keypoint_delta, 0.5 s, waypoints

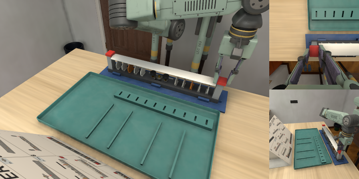R 290 353 445, 0 100 -1, -89 0 45, 27. Base. Camera 468, -2 67 74, 100 2 0

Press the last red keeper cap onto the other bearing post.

R499503499493499506509499498 B500500500
